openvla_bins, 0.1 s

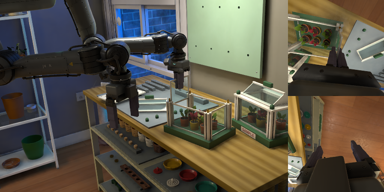R -62 71 1017, 7 94 32, -59 30 -75, 94. L 162 -46 1456, 7 95 32, -65 -20 73, 7. Base. Camera 643, -7 -94 -32

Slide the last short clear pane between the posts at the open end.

128 128 128 128 128 128 255 129 138 131 128 128 128 0 128 128 128
